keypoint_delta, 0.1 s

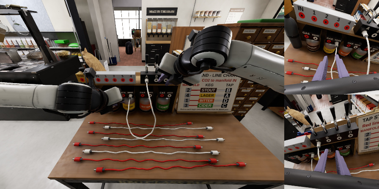R 102 204 400, -12 66 74, 91 37 -17, 27. L -115 297 360, 13 66 74, 93 -35 15, 27. Base. Head 0 35. Camera 533, 0 57 82, 100 0 0

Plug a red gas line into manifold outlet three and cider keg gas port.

R521512488532506507537505490 L501490480468503509463504491 B500500500
